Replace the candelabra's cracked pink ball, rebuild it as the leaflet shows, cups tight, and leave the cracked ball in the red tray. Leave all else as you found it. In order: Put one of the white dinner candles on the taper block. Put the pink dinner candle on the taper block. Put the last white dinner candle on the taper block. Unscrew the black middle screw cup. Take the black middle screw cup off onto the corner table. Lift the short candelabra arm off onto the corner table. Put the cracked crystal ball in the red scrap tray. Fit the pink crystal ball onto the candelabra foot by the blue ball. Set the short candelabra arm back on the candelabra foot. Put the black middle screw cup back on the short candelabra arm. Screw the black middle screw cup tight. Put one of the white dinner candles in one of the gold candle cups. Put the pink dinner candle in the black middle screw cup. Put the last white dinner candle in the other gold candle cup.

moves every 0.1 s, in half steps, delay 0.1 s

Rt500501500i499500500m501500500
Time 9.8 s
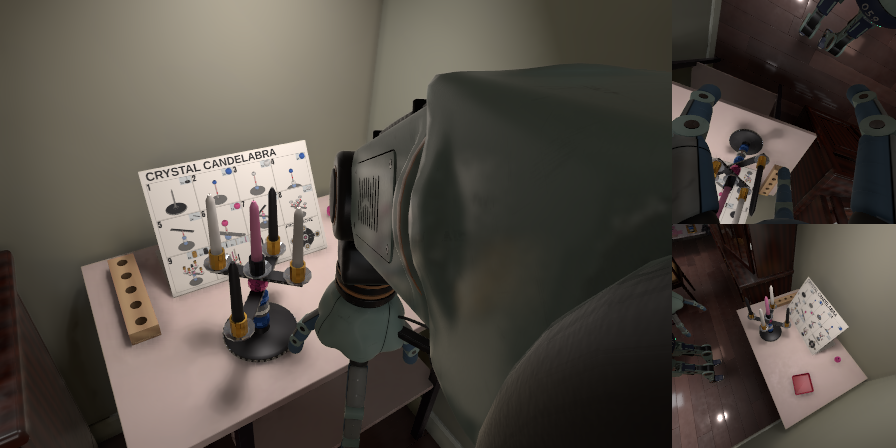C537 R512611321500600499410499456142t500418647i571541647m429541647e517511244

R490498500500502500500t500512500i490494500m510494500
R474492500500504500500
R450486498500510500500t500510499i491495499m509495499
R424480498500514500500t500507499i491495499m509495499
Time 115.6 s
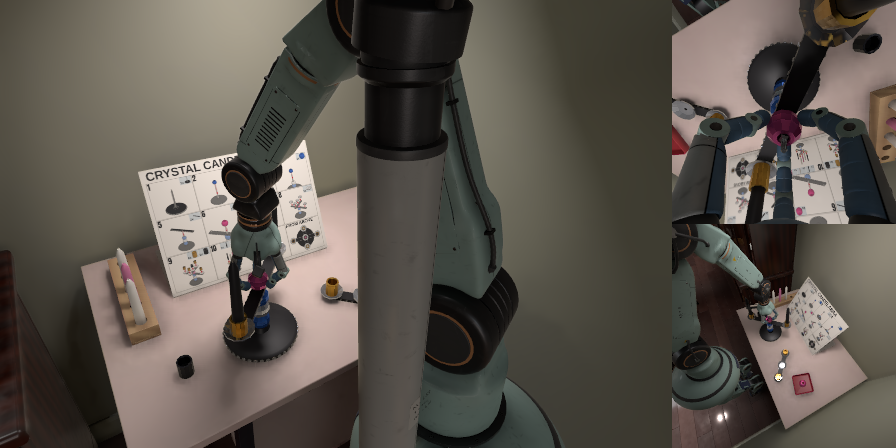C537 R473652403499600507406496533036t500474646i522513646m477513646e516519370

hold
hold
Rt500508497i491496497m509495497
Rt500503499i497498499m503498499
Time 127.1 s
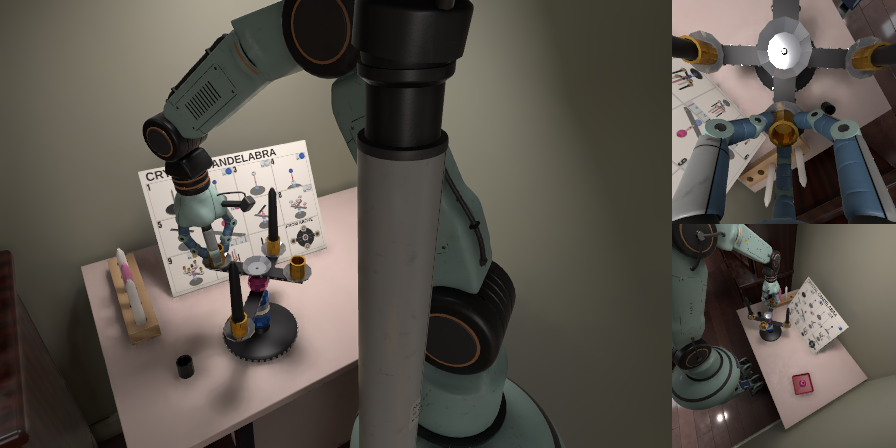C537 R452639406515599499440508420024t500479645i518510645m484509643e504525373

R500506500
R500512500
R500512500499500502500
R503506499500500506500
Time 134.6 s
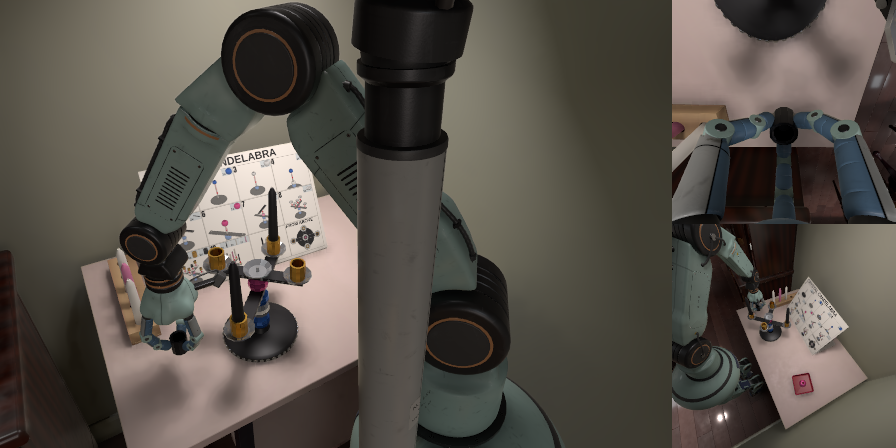C537 R439664377500600500504500400025t500479646i518510646m483510645e489534367

R501396503500494500500t500514494i482489490m518490490
R505394504501494498500
R512394508501494498500
R527408521498494499500
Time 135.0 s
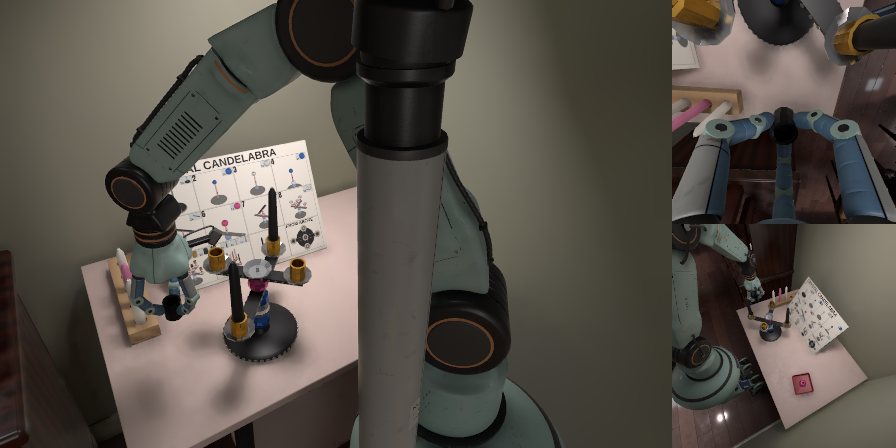C537 R440641378500600501509501400024t500479646i518510646m483510645e503523363

R545420537498494499500
R563448552501494498500
R577472561501494498500
R582496564501494498500
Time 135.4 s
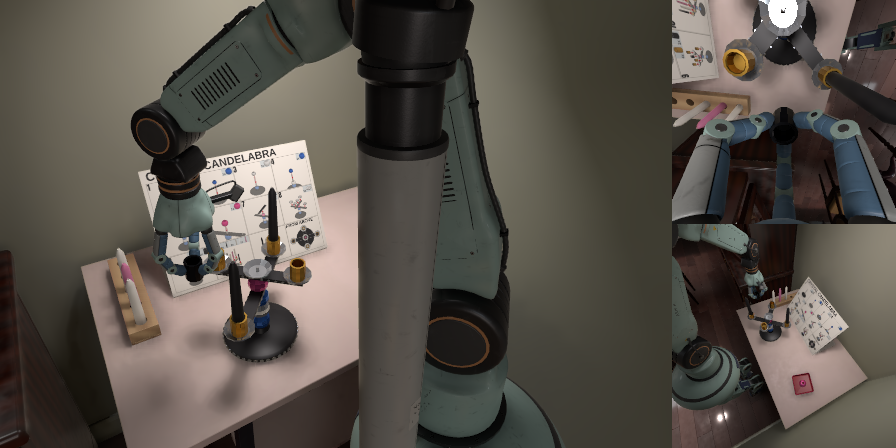C537 R451626387499600500514500401024t500479646i518510646m483510645e517516361

R584510567
R575524560501496498500
R567534553501494498500
R545538536
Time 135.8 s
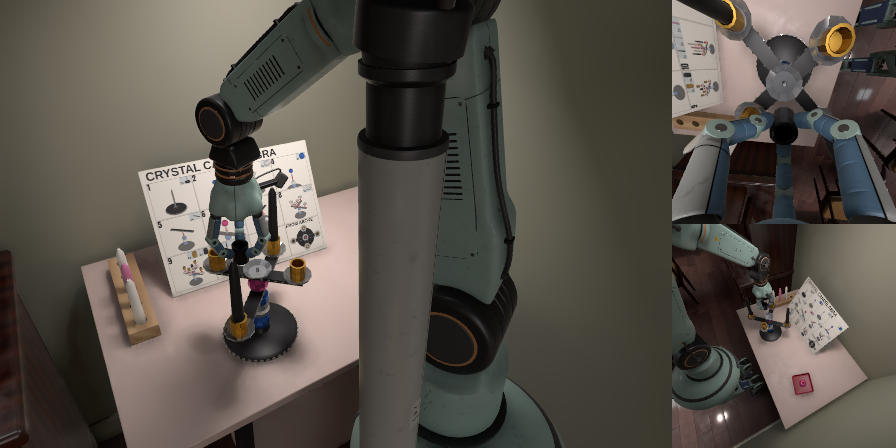C537 R468629400500600499517499402024t500479646i518510646m483510645e526514362

R520534517502498501500
R506522506t500512495i485491492m514492493
R502506501t500509496i488493494m511493494
hold
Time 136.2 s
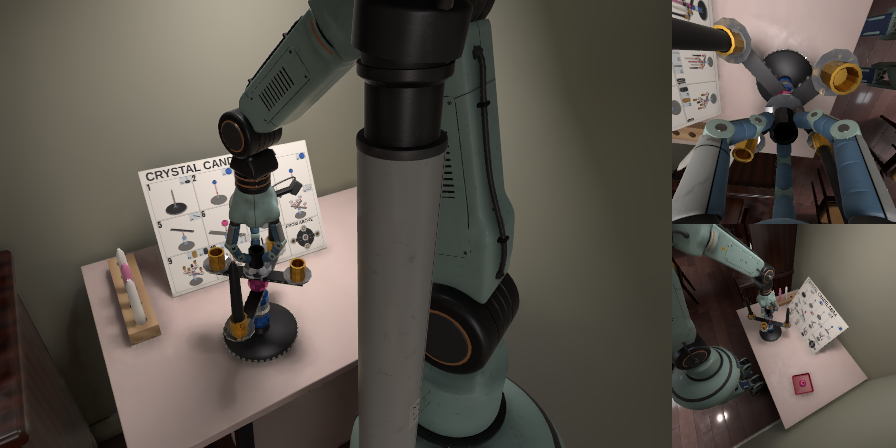C537 R473635404499600500519500402024t500479646i518510646m483510645e525515364

hold
R500504500501500498500
R500510500
R500514500
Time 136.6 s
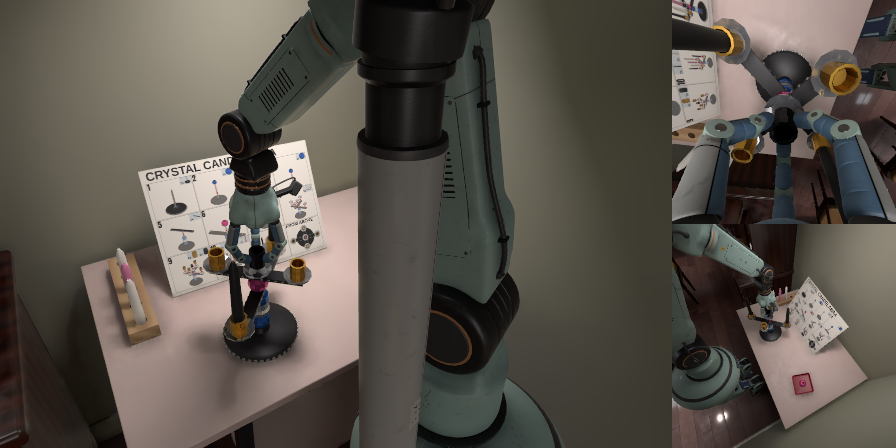C537 R473636403500600500519500402025t500479646i518510646m483510645e524515364

R500516500
R502516501
R502514501
hold
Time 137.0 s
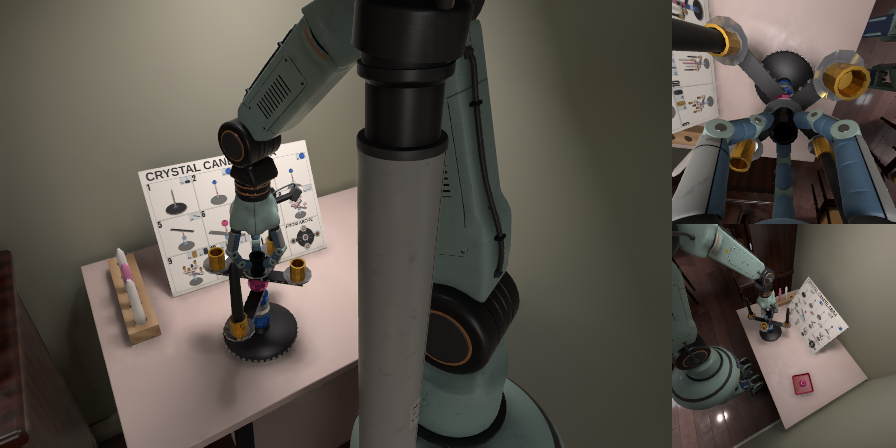C537 R473639403500600500519500402025t500479646i517510646m482510645e522516366

Rt500510496i487491494m513493494
Rt500512495i486490492m515492492
Rt500513494i484489491m517491491
R500502500500504500500t500514493i483489490m518490490
R500502500500522500500
R500502500500546500500t500514494
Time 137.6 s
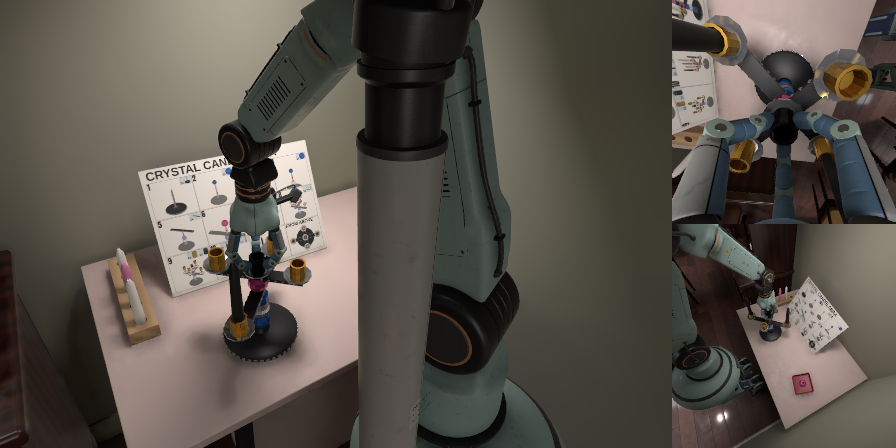C537 R473639403500600500518500402024t500479646i517510645m483510645e522516366

R502502501500574500500
R502502501499596502500
R502502501499606502500
R502502501498604499500
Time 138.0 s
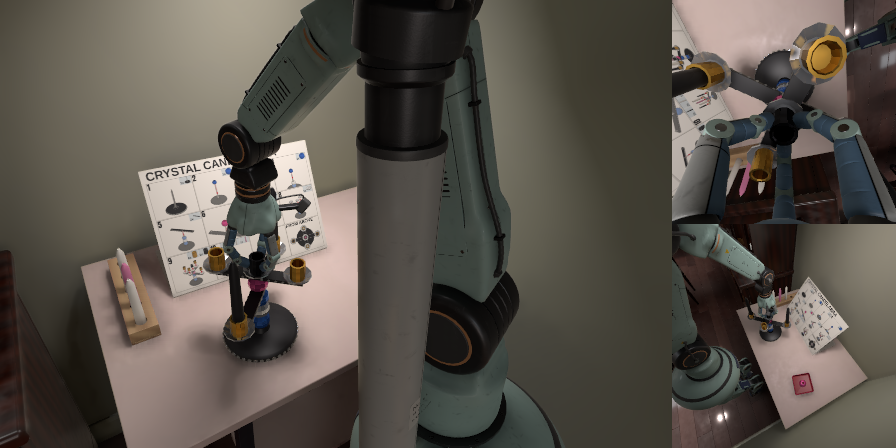C537 R473639403500600500467500406024t500480646i518510645m483510645e522516366

R500502500498606499500
R500502500499608502500
R502502501499608502500
R502502501500604500500
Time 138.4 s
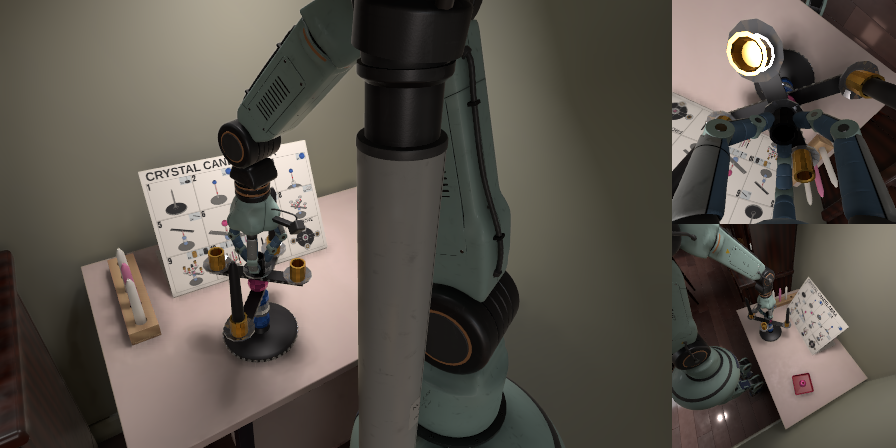C537 R473639404500600500410500456024t500480646i518510645m483510645e522516366

R501502498500604500500
R501502498499606502500
R500502500499608502500
R500502500497608501500i481490490m517489491
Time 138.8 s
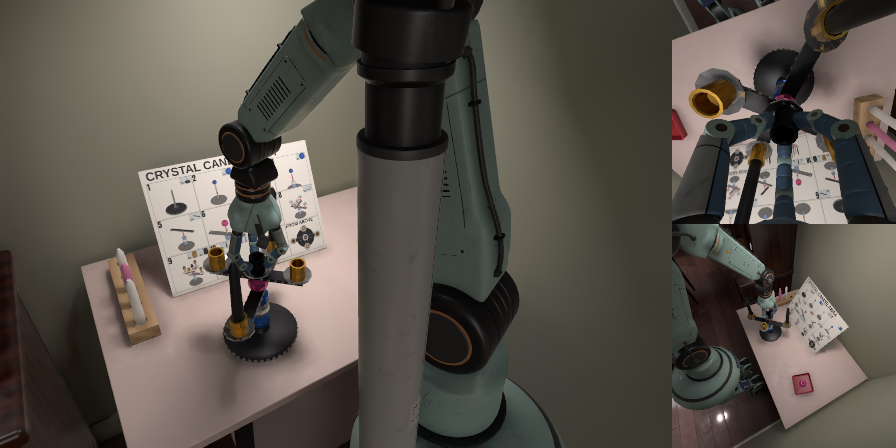C537 R473640404500600500405500532024t500480646i518510645m483510645e522516366

R501502498497604501500
R501502498500606500500
R500502500500606500500
R500502500499606502500
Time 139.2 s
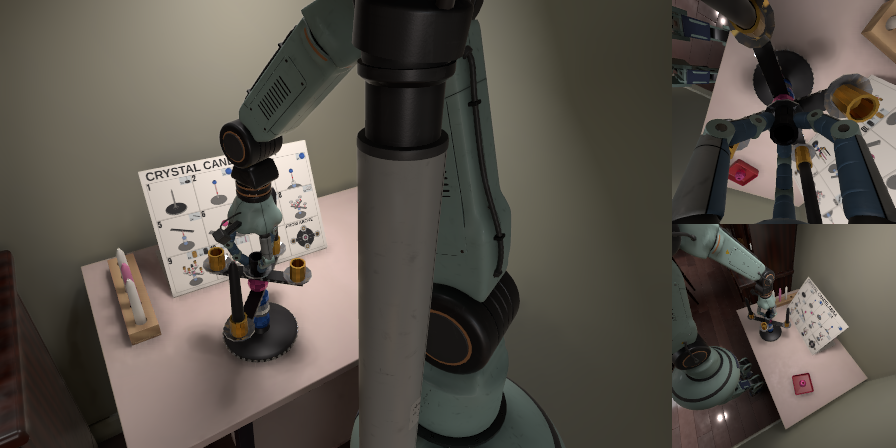C537 R473640404500600500456500590024t500480646i518510645m483510645e522516366

R500502500499604502500
R500502500500606500500
R500502500500606500500
R500502500499606502500
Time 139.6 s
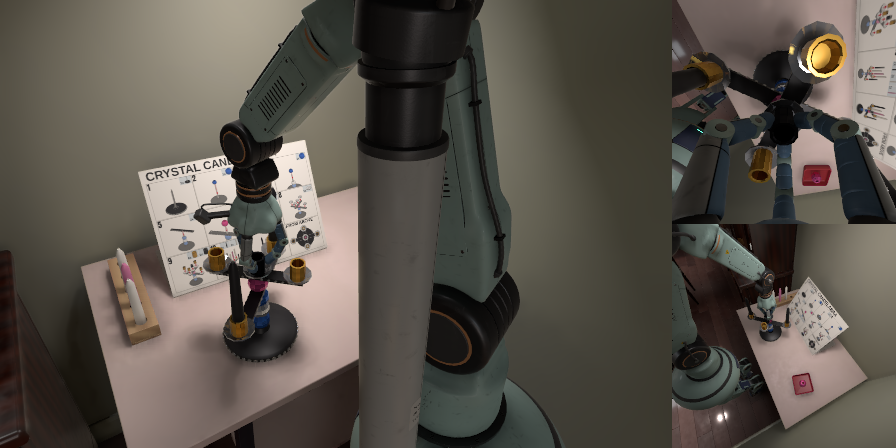C537 R473640404500600500532500595024t500480646i518510645m483510645e522516366

R500502500499606502500
R500502500500604500500
R500502500500606500500
R500502500500606500500
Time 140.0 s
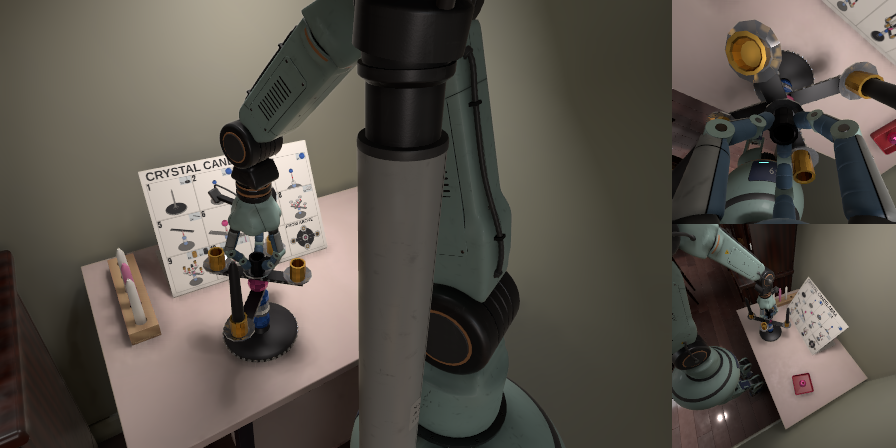C537 R473640403500600500590500544024t500480646i518510645m483510645e522516366

R500502500499606502500
R500502500499600502500
R500500500500562500500
R500500500500524500500
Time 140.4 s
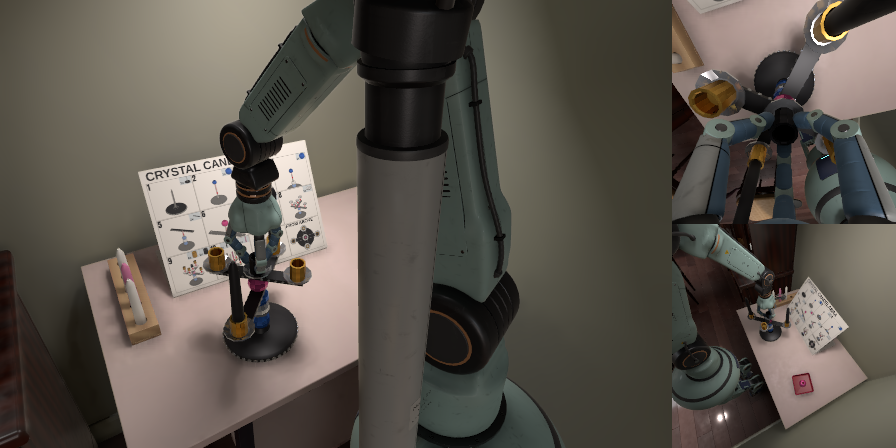C537 R473640403499600500595501470024t500479646i518510645m483510645e522516366

hold
Rt500509496i487494494m511492494
R500502500t500507497i490495496m508494496
Rt500502499i497498499m503498499
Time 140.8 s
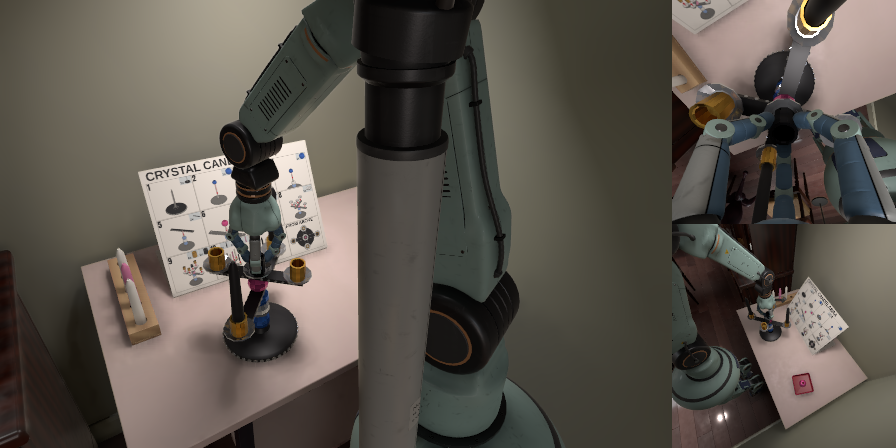C537 R473640403500600500592501460024t500479646i518510645m483510645e522516366

R500502500500496500500t500499500i501500500m500501500
R499502502501484498500t500497500i502501500m498502500
R499502502501466498500t500496500i503502500m497502500
R500500500500434500500i503502500
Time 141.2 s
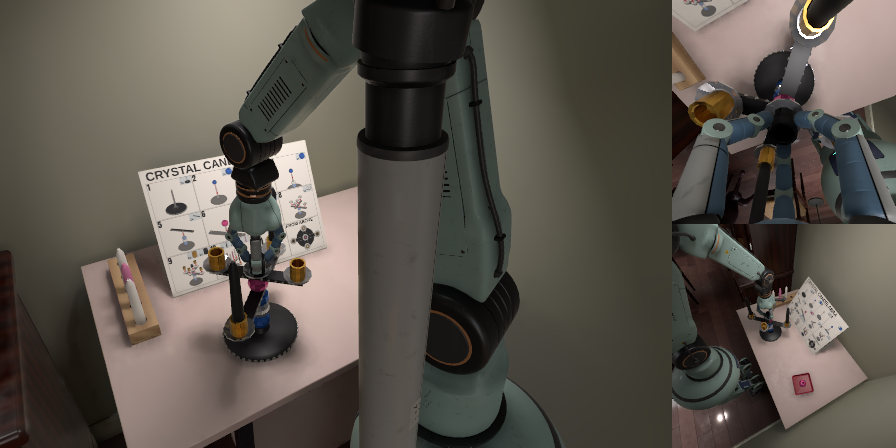C537 R473640404500600500594500465028t500477646i519511646m481511646e522516366

R500500500500404500500m498501500
R500500500500392500500i502501500m498501500
R500500500500390500500t500499500i502501500
R500500500501390498500m498501501
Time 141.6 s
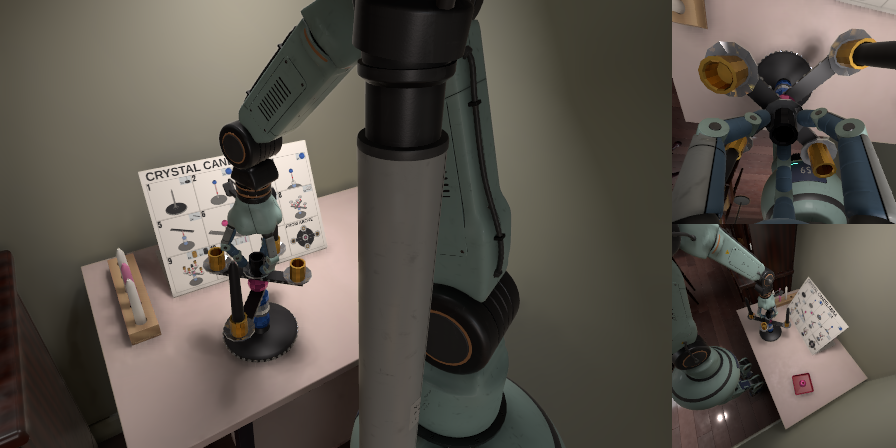C537 R473640404500600500596500528035t500474646i522513646m478512646e522516366

R500500500501390498500t500498501i501501501m498501501
R500500500500390500500
R500500500500388500500
R500500500500388500500
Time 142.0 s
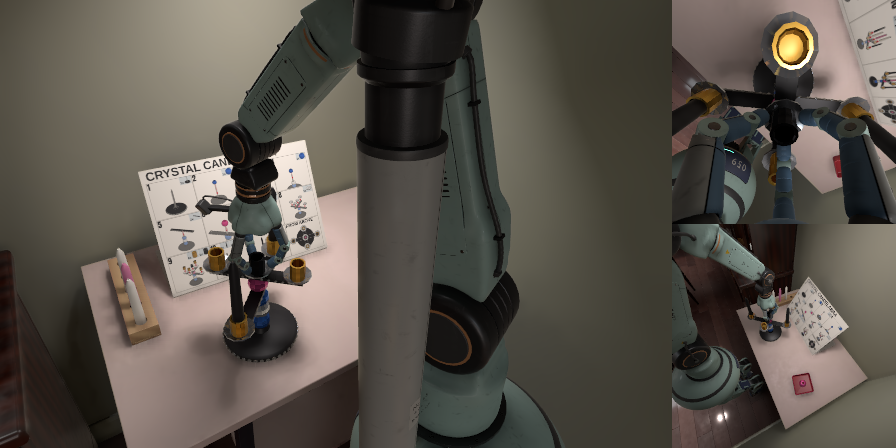C537 R473640404500600500545500589039t500472647i524514647m477513646e522516366

R500500500501390498500
R500500500501390498500
R500500500500390500500
R500500500500392500500
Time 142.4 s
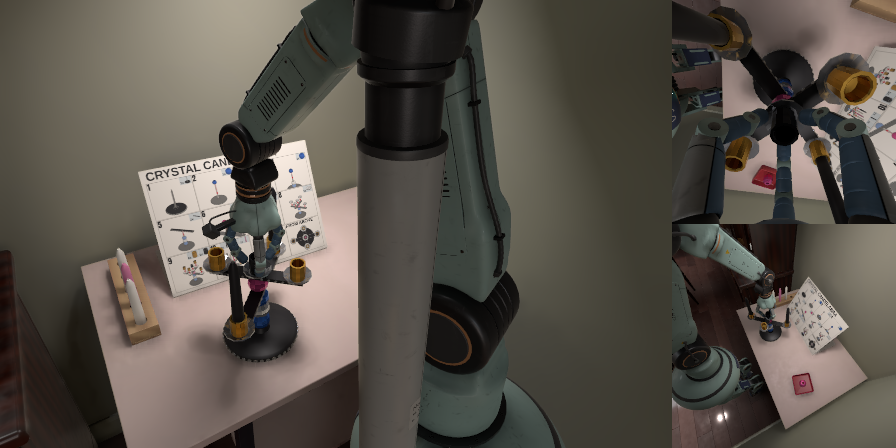C537 R473640404500600500463500593039t500472647i524514647m476513646e522516366

R500500500501388498500
R500500500501388498500
R500500500500388500500
R500500500500392500500
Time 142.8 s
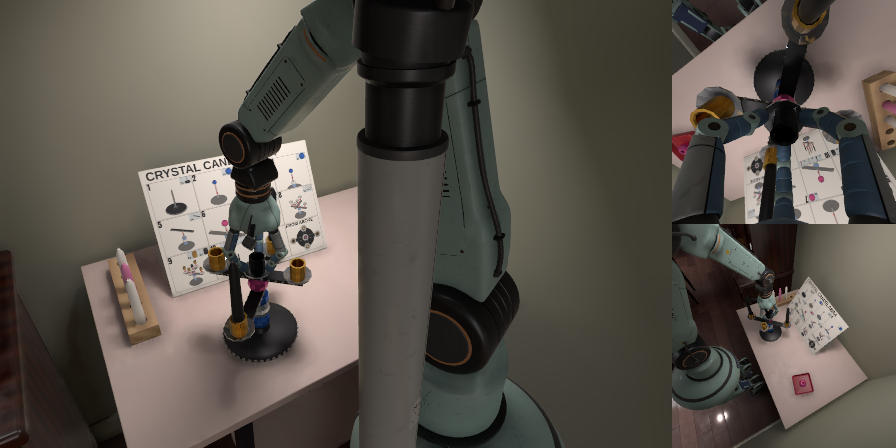C537 R473640404500600500407500536039t500472647i524514647m476513646e522516366

R500500500501388498500
R500500500501388498500
R500500500500390500500
R500500500500392500500
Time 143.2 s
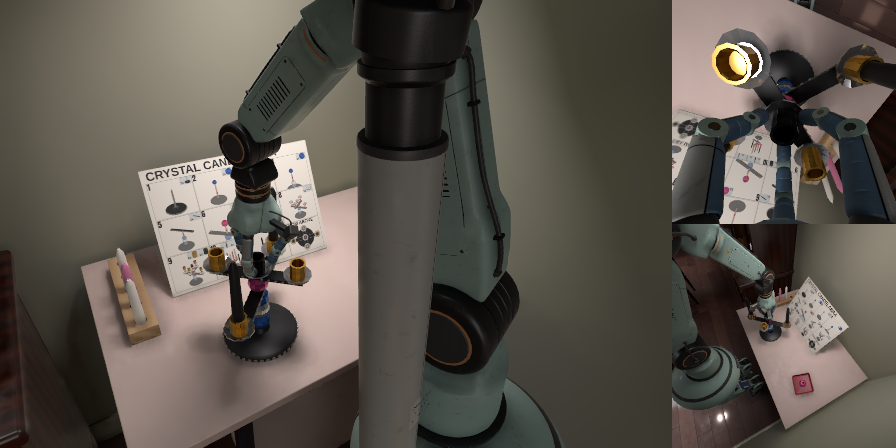C537 R473640404500600500411500455039t500472647i524514647m476513646e522516366

R500500500501390498500
R500500500501390498500
R500500500500390500500
R500500500500390500500
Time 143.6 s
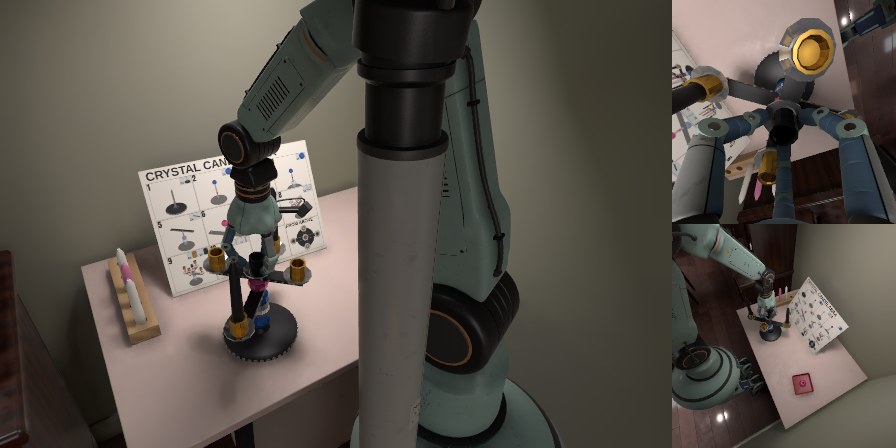C537 R473640404501600500473500404039t500472647i524514647m476513646e522516366

R500500500502396501500
R500500500502436501500
R501500498500478500500
hold
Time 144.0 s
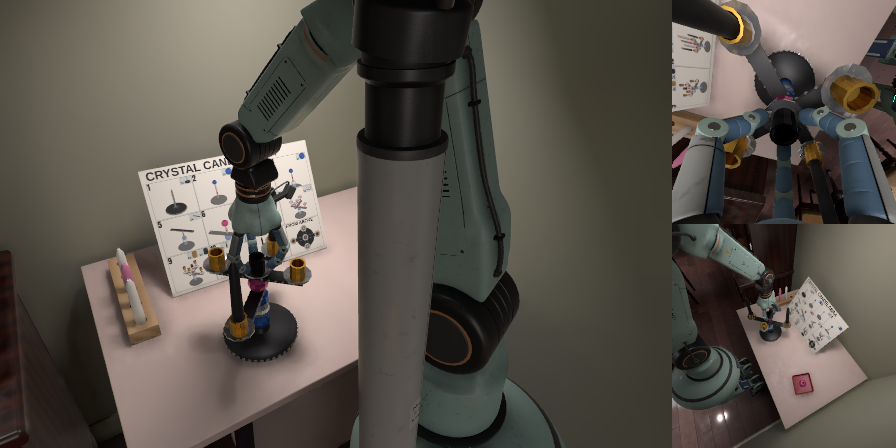C537 R473640404500600500540500408039t500472647i524514647m476513646e522516366

hold
R499498502t500506500i495497500m504498500
R499496502500502500500
R499496502t500506500i495497500m504498500
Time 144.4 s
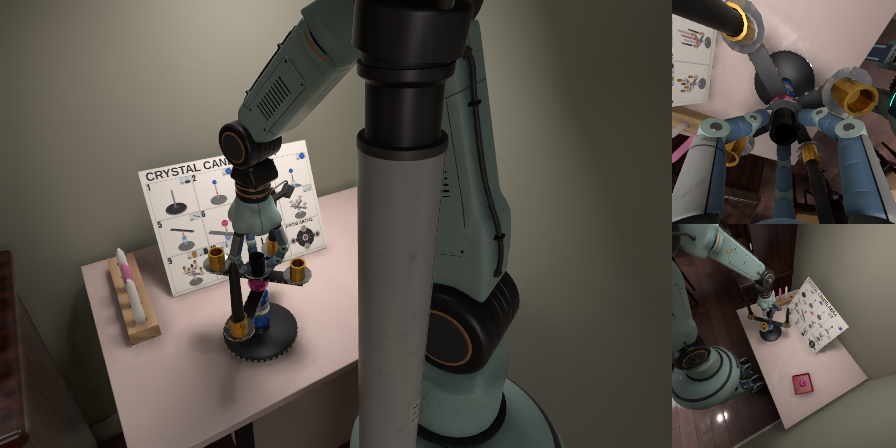C537 R473639404500600500541500409034t500475647i522513647m478513647e522516366

R500498500500502500500t500504500i496498500m504498500
Rt500504498i495497497m504498498
R500500500500506500500t500508496i490494494m509495495
R500500500500524500500t500511494i486492492m513492493
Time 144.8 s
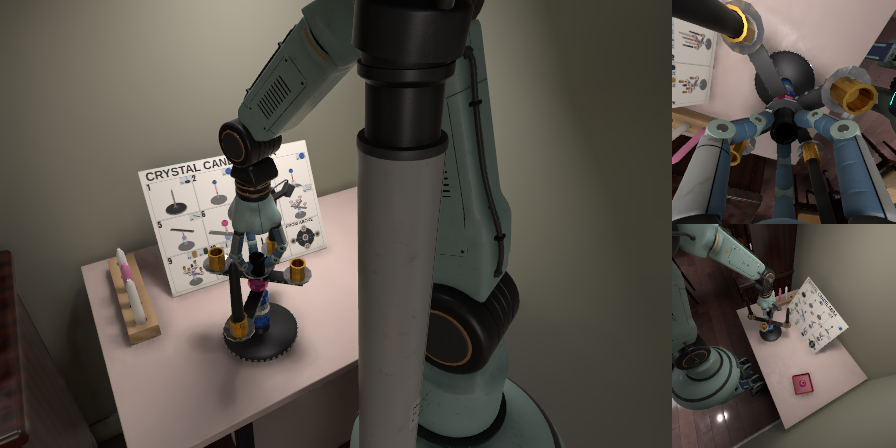C537 R473639404500600500540500408027t500479647i519511647m481511646e522516366

R500498500500548500500t500511495i485492493m514492493
R500498500500576500500t500511495
R500498500500598500500i485492492m514491493
R500498500499606502500t500512495i483492492
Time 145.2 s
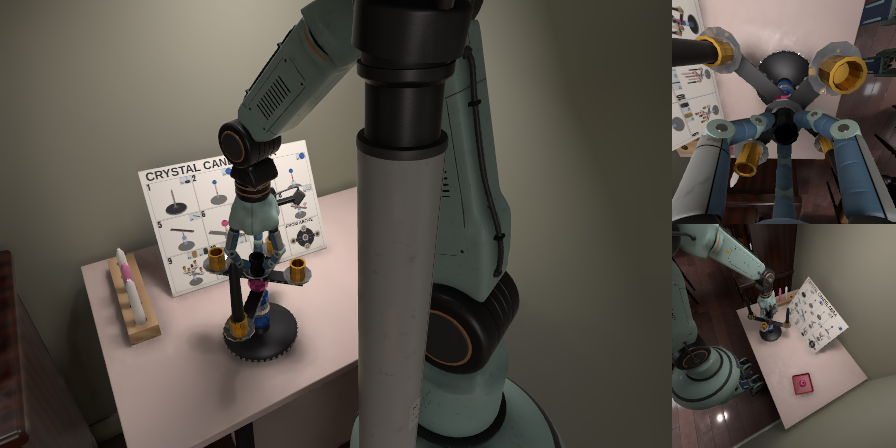C537 R473639404500600500497500400026t500480646i518510646m482511646e522516366

R500498500499610502500t500513494i481491490m516489491
R500498500500610500500t500515493i480490489m518489490
R498498499500608500500
R498498499499610502500
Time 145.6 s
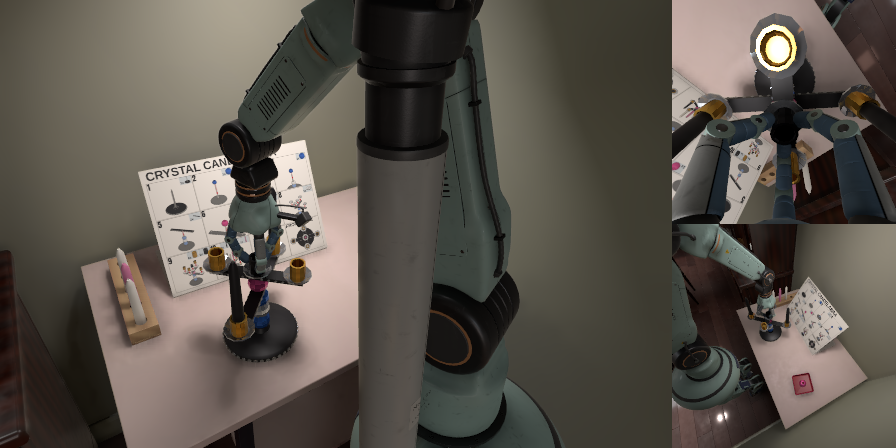C537 R473639404501600500425500434025t500480646i518510646m482511646e522516366

R499498502499610502500
R499498502499608502500
R499498502500610500500
R499498502500610500500
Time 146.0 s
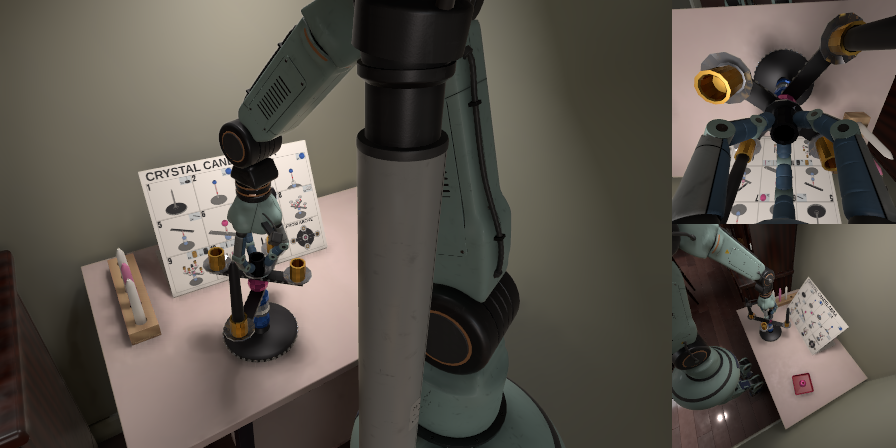C537 R473639404500600500401500510025t500480646i518510646m482510646e522516366

R499498502499608502500
R499498502499610502500
R499498502499608502500
R499498502499608502500
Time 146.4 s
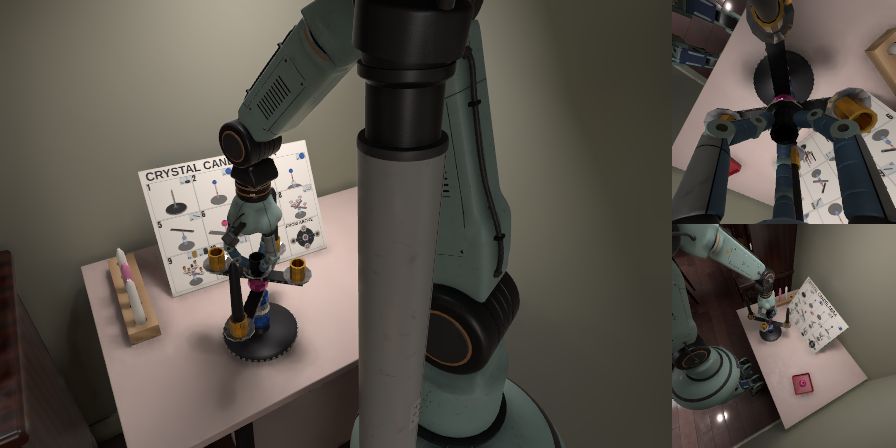C537 R473639404500600500439500580025t500480646i518510646m482510645e522516366

R499498502500610500500
R499498502500610500500
R499498502500608500500
R499498502499608502500
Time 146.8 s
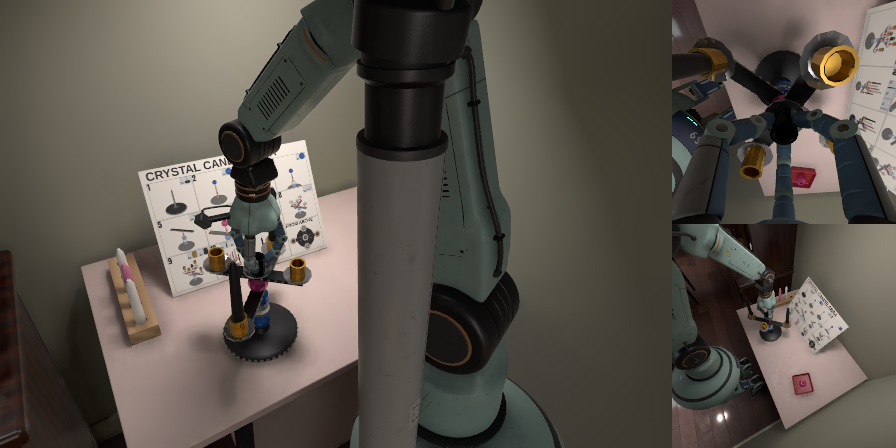C537 R473639404500600500517500599025t500480646i518510646m482510646e522516366

R499500502501610503500
R502498501502610501500
R500498500500610500500
R499500502500610500500
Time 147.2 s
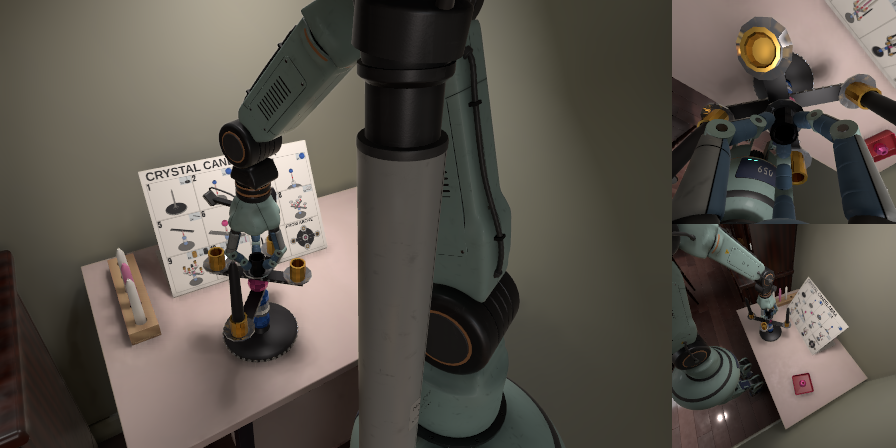C537 R473639404500600500583500555025t500480646i518510646m482510646e522516366

R502498501499610502500
R500498500499608502500
R500500500500602500500
R500498500500564500500
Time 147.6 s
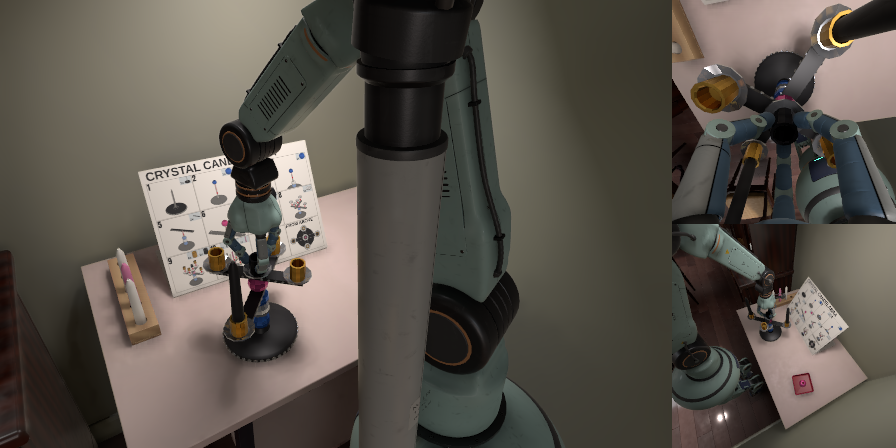C537 R473640404500600500597500477025t500480646i518510646m482510646e522516366

R500498500500522500500
Rt500512495i484492492m515491492
Rt500510496i487494494m512493494
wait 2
Rt500505498i493496497m507496497
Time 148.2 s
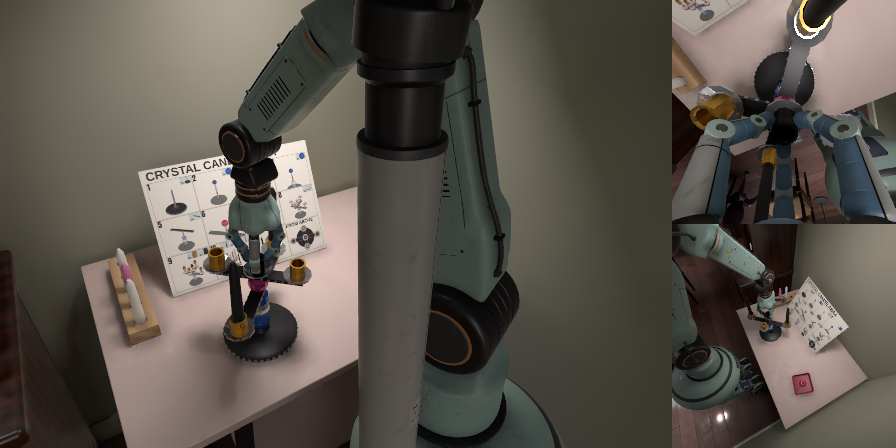C537 R473639404500600500591500459025t500480646i518511646m481510646e522516366

R500500500500496500500t500500499i500499500m501500500
R500500500500484500500t500498500i502501500m498501500
R500500500500466500500t500496500i503502500m497502500
R500500500500434500500t500496500i504502500m497502500
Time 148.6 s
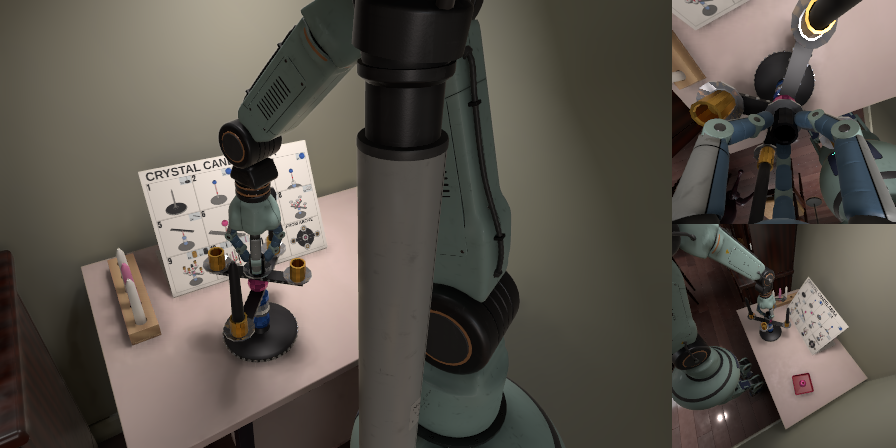C537 R473639404500600500594500467029t500478646i519512647m480511646e522516366

R500500500501406498500t500496500
R500500500501394498500i503501500
R500500500500388500500t500498500i502501500m499501500
R502500501500390500500
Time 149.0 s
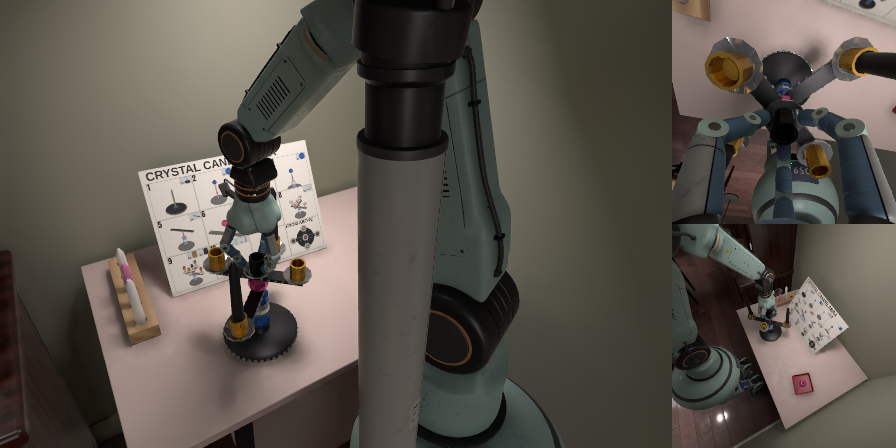C537 R473639404500600500593500536037t500473646i523513647m477513646e522516366

R502500501500390500500
R500500500500390500500m499501500
R500500500501390498500
R500500500501388498500
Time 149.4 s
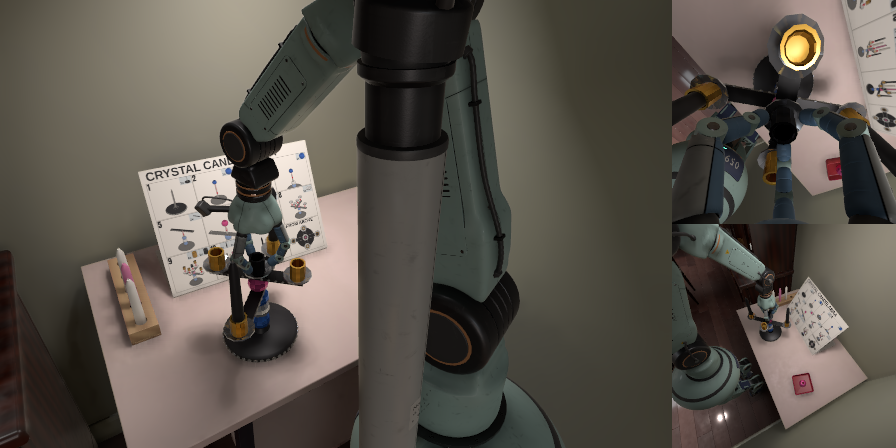C537 R473639404500600500537500593039t500472646i524514647m476514646e522516366

R498500499500390500500
R500500500500390500500
R500500500500392500500
R500500500501390498500
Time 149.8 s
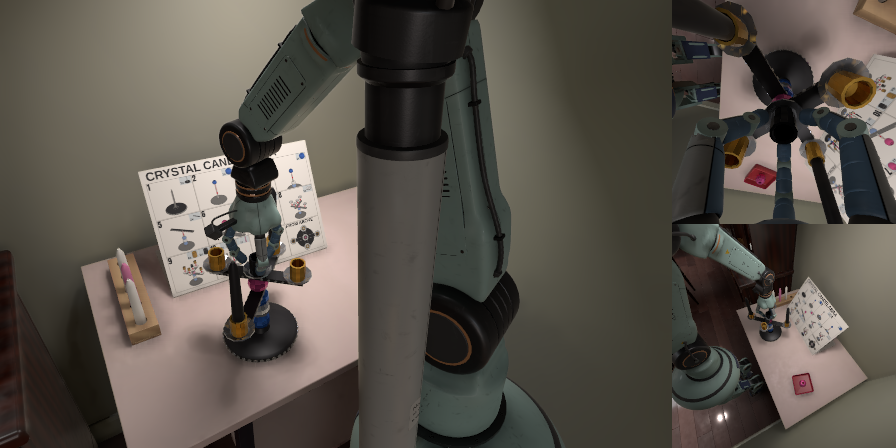C537 R473639404500600500457500590039t500472646i524514647m476514646e522516366

R500500500501388498500
R500500500500388500500
R500500500500392500500
R500500500501390498500
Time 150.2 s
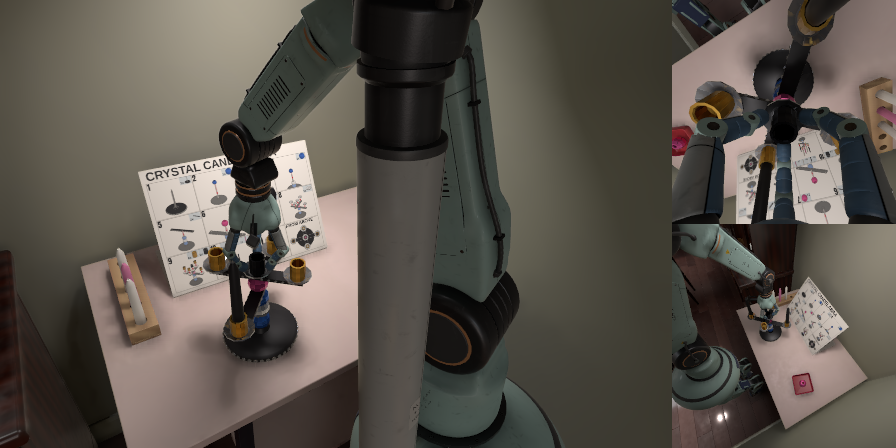C537 R473639404500600500404500529039t500472646i524514647m476514646e522516366

R500500500501390498500
R500500500500390500500
R500500500500390500500
R500500500500390500500
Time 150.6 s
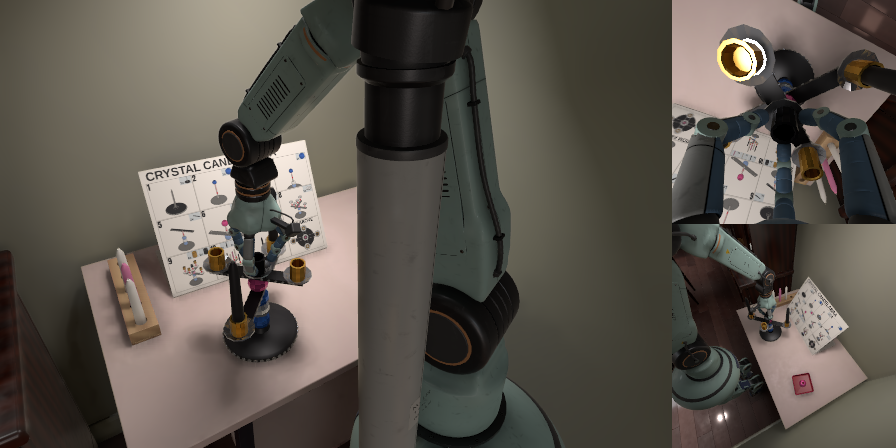C537 R473639404500600500413500450039t500472646i524514647m476514646e522516366

R500500500503390499500
R500500500503392499500
R500500500500390500500
R500500500500390500500
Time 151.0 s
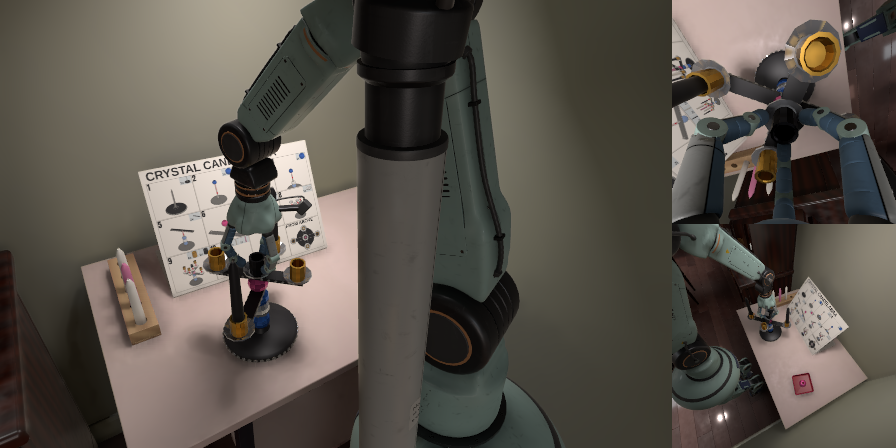C537 R473639404500600500478500402039t500472646i524514647m476514646e522516366

R500500500501396498500
R500500500501438498500
R500500500500478500500
hold
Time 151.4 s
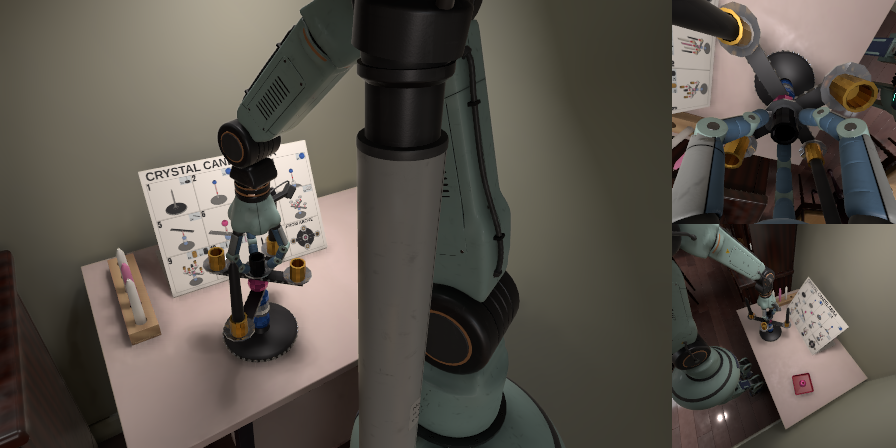C537 R473639404501600500537500407039t500472646i524514647m476514646e522516366

hold
R500498500500502500500t500504501i496497500m503498501
hold
R500500500500502500500t500504500i495497500m504498500
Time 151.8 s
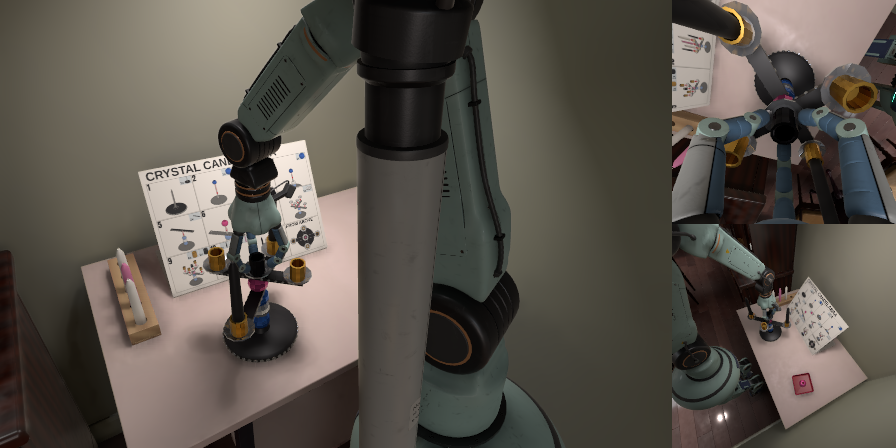C537 R473639404500600500537500407036t500474647i522513647m477513647e522516366

R500500500t500505500i495498500m505497500
R500500500500502500500t500503499i497499499m504498499
R500500500500506500500t500507497i491495496m509495496
R500500500500524500500t500511495i486492492m514492492
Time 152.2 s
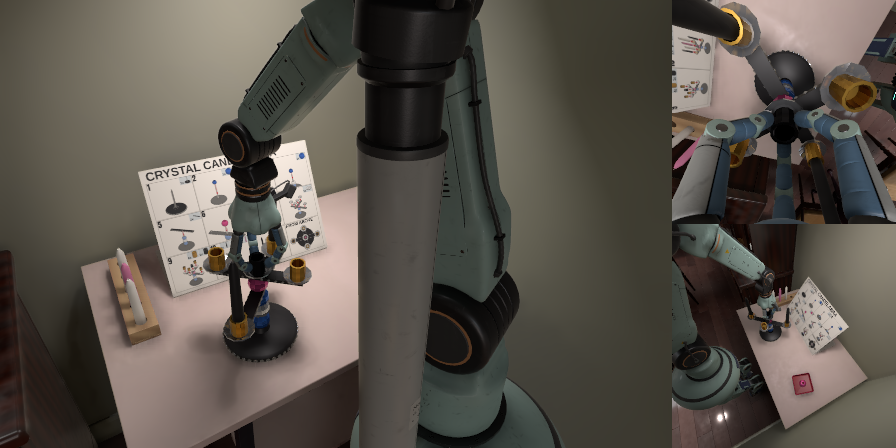C537 R473639404500600500535500407028t500479647i519511647m481511647e522516366

R500500500500548500500
R500498500499576502500i486493493m513492493
R500498500499598502500
R500498500500604500500t500511495i484493492m514491493
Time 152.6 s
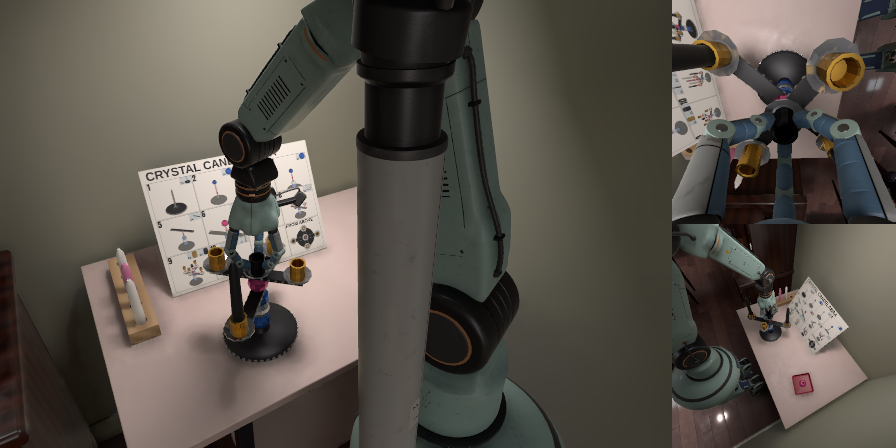C537 R473639404500600500492500400025t500480646i518509646m482511646e522516366

R500498500500608500500t500513494i482492491m515489491
R500498500499610502500t500514493i481491489m517488490
R499498502499608502500
R499498502500606500500
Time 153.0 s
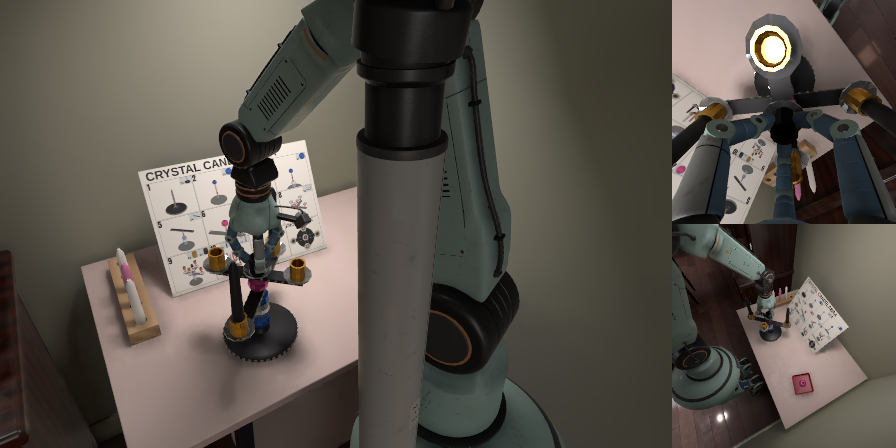C537 R473639404500600500422500437024t500480645i518510646m482511646e522516366

R499498502500608500500
R499498502499608502500
R499498502499608502500
R499498502499608502500
